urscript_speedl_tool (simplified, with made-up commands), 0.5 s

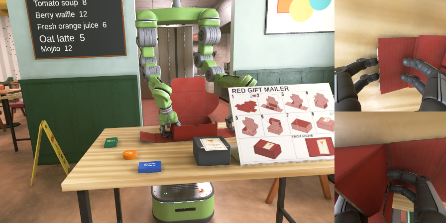R 12 363 1048, 16 93 32, -98 18 -2, 0, tips 19 -11 129, 18 1 126, -18 7 130, -18 -8 131. L 361 364 1085, -16 99 -2, -98 -16 -12, 48, tips 19 32 131, 18 -32 131, -18 -31 131, -18 32 130. Base. Camera 368, -1 22 98, 100 4 0

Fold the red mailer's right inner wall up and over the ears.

right: speedl(in_tool([0.000, 0.000, 0.000, 0.00, 0.00, 0.00]), a=5)
right: rq_move(255)
right: set_thumb([0.000, 0.000, 0.000])
right: set_index([0.000, 0.000, 0.000])
right: set_middle([0.000, 0.000, 0.000])
right: set_ring([0.000, 0.000, 0.000])
left: speedl(in_tool([0.000, 0.082, -0.097, 0.00, 0.00, 0.00]), a=5)
left: rq_move(159)
left: set_thumb([0.000, 0.000, 0.000])
left: set_index([0.000, 0.000, 0.000])
left: set_middle([0.000, 0.000, 0.000])
left: set_ring([0.000, 0.000, 0.000])
set_base([0.000, 0.000, 0.000])
